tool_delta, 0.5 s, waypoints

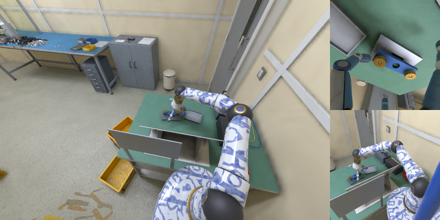R 86 692 596, -3 97 22, -100 -5 6, 142, tips 0 -43 142, 95 55 129, -96 56 128. Base. Head 11 49. Camera 766, 0 75 66, 100 0 0

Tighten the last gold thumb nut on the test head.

R505499521500500500500t500504496i502501498m499501499 B500500500
